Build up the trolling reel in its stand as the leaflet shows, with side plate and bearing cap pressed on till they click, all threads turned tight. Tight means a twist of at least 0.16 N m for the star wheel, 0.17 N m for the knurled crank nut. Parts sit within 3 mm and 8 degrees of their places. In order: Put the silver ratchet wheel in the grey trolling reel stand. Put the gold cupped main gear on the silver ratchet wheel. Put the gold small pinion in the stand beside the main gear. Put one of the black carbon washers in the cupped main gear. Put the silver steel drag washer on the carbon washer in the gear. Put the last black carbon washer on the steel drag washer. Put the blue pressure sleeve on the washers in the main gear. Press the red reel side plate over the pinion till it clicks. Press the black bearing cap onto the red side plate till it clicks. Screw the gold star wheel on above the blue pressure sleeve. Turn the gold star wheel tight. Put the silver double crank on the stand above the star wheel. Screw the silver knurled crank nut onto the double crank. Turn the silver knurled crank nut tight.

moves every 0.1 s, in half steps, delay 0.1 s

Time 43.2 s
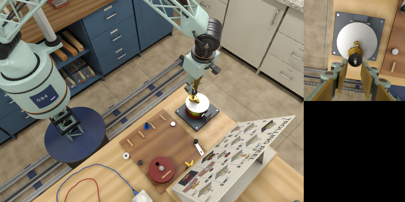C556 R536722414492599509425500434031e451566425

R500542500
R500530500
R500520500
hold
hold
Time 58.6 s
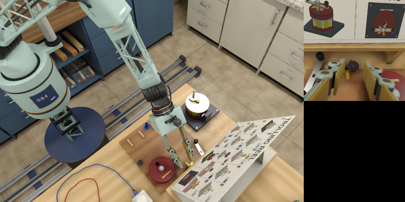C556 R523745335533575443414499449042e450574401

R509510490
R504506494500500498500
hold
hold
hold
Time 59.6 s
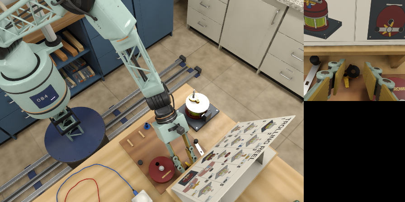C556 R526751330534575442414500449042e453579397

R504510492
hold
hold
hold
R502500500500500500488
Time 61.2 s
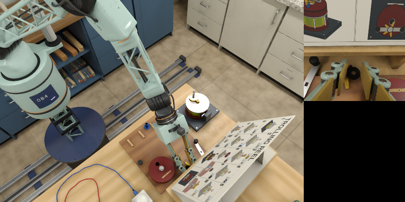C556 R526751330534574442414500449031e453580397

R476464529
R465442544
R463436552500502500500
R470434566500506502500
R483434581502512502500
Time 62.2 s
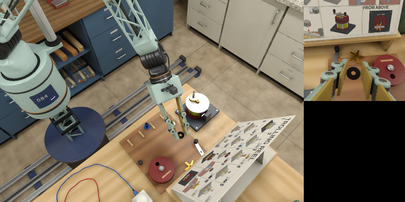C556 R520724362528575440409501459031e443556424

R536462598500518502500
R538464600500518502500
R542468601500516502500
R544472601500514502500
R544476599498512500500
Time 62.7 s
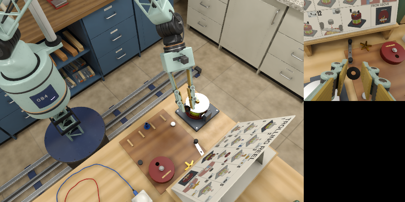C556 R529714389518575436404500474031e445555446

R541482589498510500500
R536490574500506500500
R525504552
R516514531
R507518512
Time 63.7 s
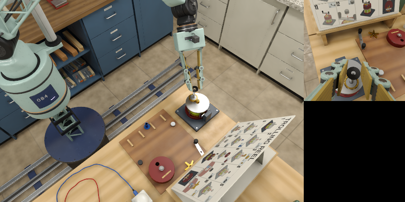C556 R539714412512574434402500482031e451562461

hold
R500498502492500500500
R500498506486500497500
R500500508484500497500
R498500504488500497500
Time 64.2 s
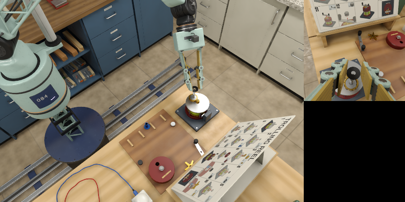C556 R539713413513571431402500481031e451563463

R500500502492500500500
hold
R500500500
R500500500498500500500
hold
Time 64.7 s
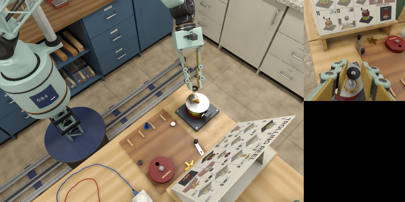C556 R538713413514567427402500481031e453566466

hold
R498508500
R498514500
R500520500
R500520500
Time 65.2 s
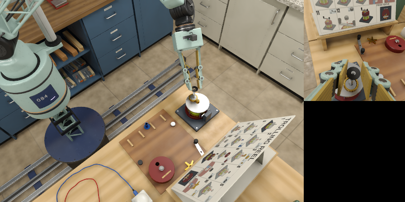C556 R538715414514566426402500481031e453567467

R500518500
R500514500
R500508500502500500500
hold
hold
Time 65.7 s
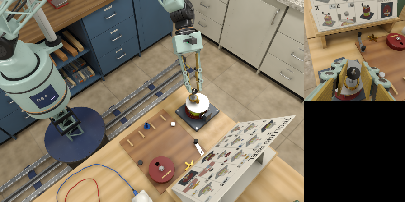C556 R538719414514566426402500482031e455569467

hold
R500520500
R500538500
R500548500
R500542500
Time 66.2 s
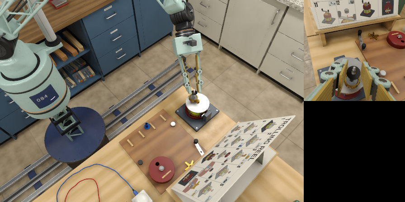C556 R538723413513567427402500482031e457572467

R500530500
R500522500
hold
hold
R500500500
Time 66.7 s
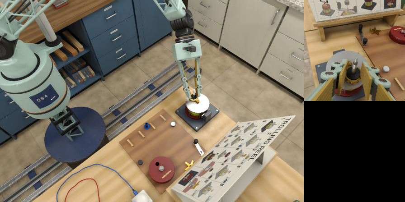C556 R538730413513566427402500482031e460577467

hold
R500500500500500500507
hold
hold
hold
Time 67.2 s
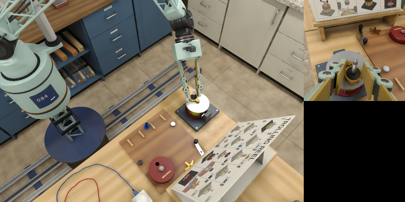C556 R538730413514567427402500482038e460577467

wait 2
R500476500
R498448500
R492422498508500502500
R484416493518500503500
R467422482522500503500
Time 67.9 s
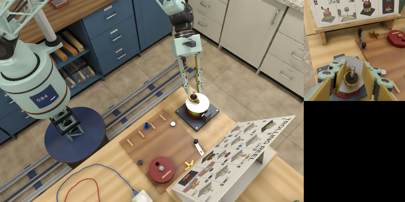C556 R538721414514568428402500481038e455569466

R449440477524502505500
R430468466528502508500
R412488459532502508488
R404506454536502506500
R402520454538502508500
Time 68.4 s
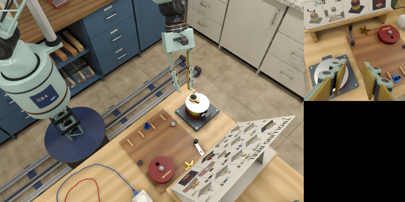C556 R523708406511582444402500481038e438547452

R404532454540502508500
R406542456540502508500
R410548459538502508500
R416556459538502508500
R418564461536500508500
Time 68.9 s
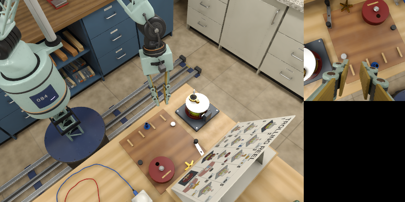C556 R498717394506596473402501481026e426539430

R426572464532500508500
R441576475528502506500
R457576481522502505500
R475566489
R490552495
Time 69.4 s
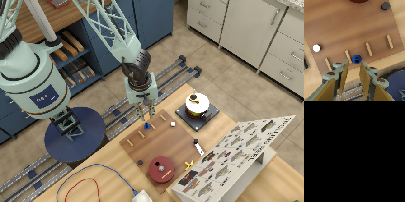C556 R481735386500600499402500481026e429547408

R496532500
R498520500500500500500
R498512500
R500506500
hold
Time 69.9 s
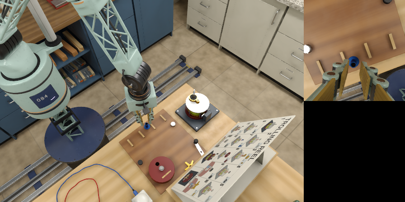C556 R479744385500600501402500482026e434553404

hold
R502514500
R504526502
R504532502
R500530500
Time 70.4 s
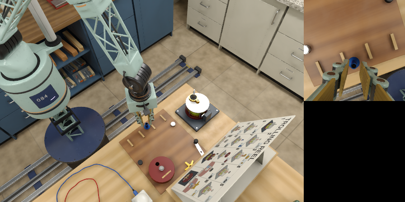C556 R480748386499600501402500481026e437556403

R500524500
R500516500
hold
R500502500
hold
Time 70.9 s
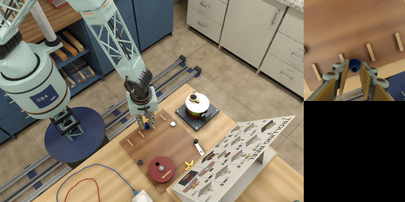C556 R480752386500600500402500481026e439559402

R500500500500500500481
hold
hold
hold
hold
hold
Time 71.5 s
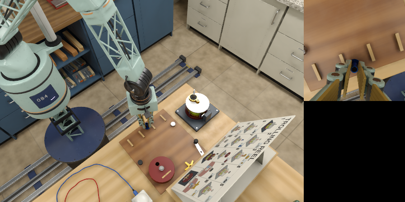C556 R480752386500600500402500481014e439559402

hold
hold
R500478500
R502452500
R506426504
R518416509
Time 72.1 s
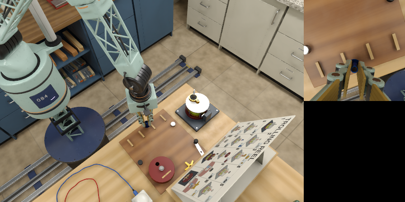C556 R480746386500600500402500481014e436555404

R539416516
R561422524500500502500
R576436530
R586444535
R590452537
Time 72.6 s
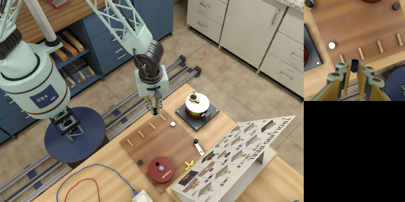C556 R496724393499600500402499482014e430545415

R594456538
R594462540
R596464540
R598470540
R596472538
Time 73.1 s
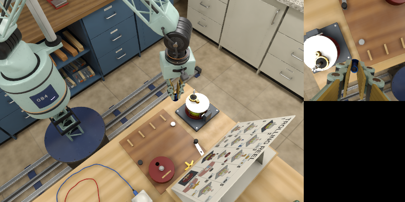C556 R518714403498600500402498481014e435548422

R588478535
R574484530
R555496523
R535502516
R518510507
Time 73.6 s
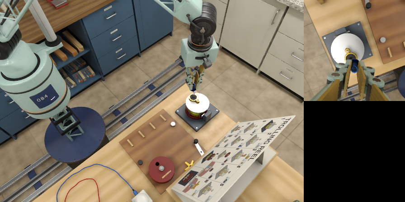C556 R537709411498600500402498481014e444556428

R506512502
R500512500
hold
R500502500
hold
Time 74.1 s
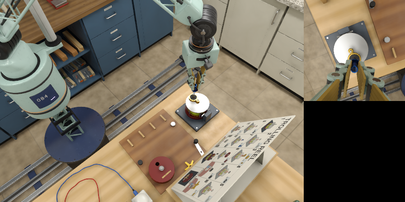C556 R539711412500600500402500481014e445557428

hold
R500506500
R500512500
R500518500
R498520502
R500518502
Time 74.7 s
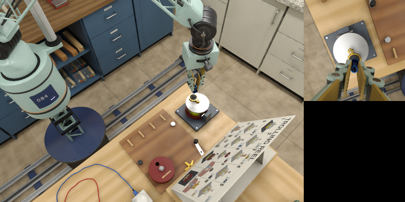C556 R539715412499600500402500481014e446559428

R500514500500500498500
R500508500
hold
hold
R500520500
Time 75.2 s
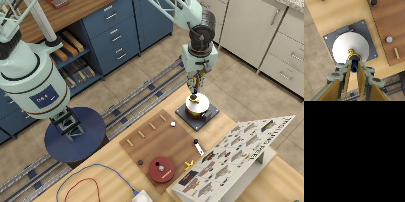C556 R539717412500600500402500481014e447559428

R500540500
R500550500
R500542500
R500532500
R500522500
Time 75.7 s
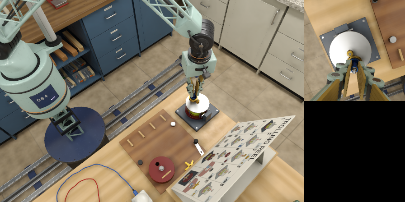C556 R539727412500600500402500481014e451564427

R498508500
hold
hold
hold
R500502500500500502510
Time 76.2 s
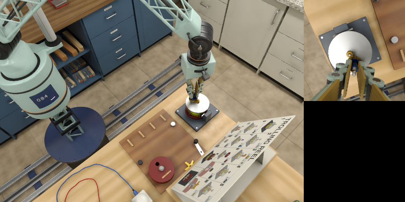C556 R539728412500600500402500481014e451565427

R500502500500500500508
R500502500500500500500
hold
hold
hold
hold
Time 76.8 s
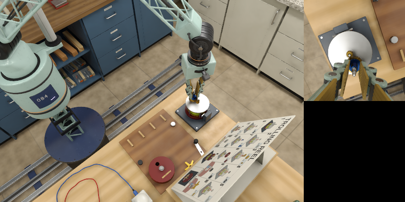C556 R539729412500600500402500481022e452566427

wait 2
R500476500
R500452500
R500432500
R500430498
R496444494
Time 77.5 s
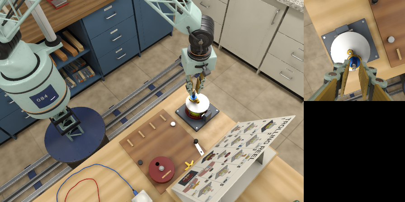C556 R539720412501600500402501481022e448561428

R491460483
R477482451500494502500
R459492419500490502500
R450500403502488500500
R448508401500486500511
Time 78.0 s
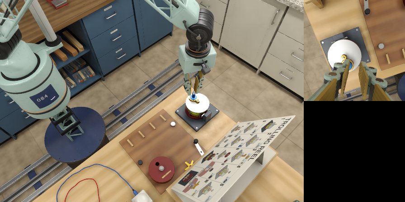C556 R534710402500600500403500478022e442555423

R448512401500484502500
R448514403498482502500
R448516401498482502500
R448518403498482502500
R448522403498482502500
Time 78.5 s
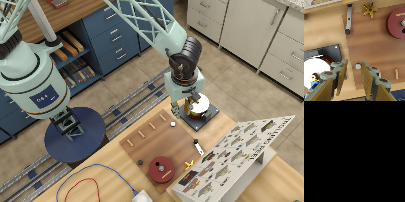C556 R520714375500600501407501463033e435553407

R448526403498482502500
R449528405498482500500
R451534405498482500500
R451540407496484502500
R453546411496486502500
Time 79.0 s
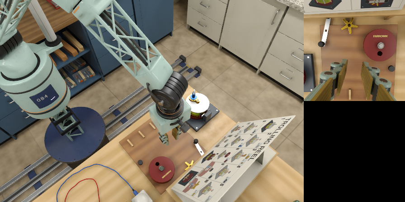C556 R507721349500600502415501447033e431556390

R458556423496488500500
R468564438498490500500
R482562463
R491554483
R498536496
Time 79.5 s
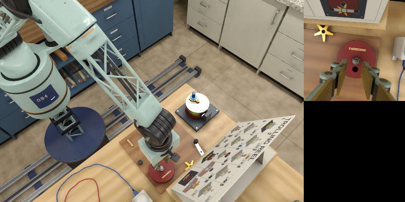C556 R497736330500600502421501439033e430566375

R500522500496500500500
R500510502
R500506502
hold
hold
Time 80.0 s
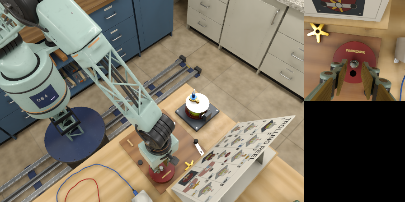C556 R497742330500600501421500439033e432569374

hold
hold
R500512500500498500500
R500524502500494500500
R502530500
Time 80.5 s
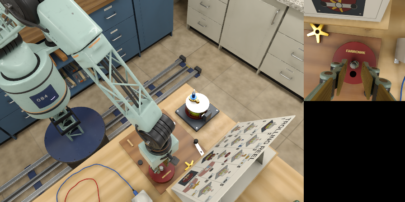C556 R497743330500600500422500438033e433571374

R500528500
R500520500
R500514500
hold
hold
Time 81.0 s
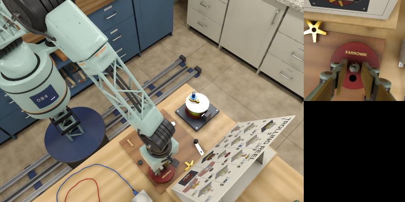C556 R497749330500600500423500437033e435574372

hold
R500502500500500500490
R500502500500500500490
R500502500500500500490
R500502500500500500476
hold
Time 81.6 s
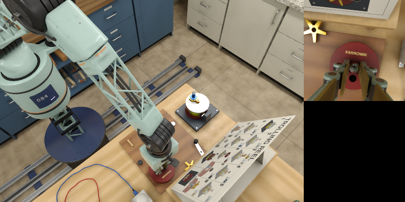C556 R497749330500600500423500437022e435574373

hold
hold
hold
R500478500
R502452502
R507426514
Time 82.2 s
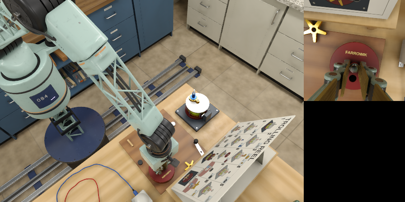C556 R497748330500600500423500437021e435573373

R518422529
R531426550
R542434567
R550444577
R551450581
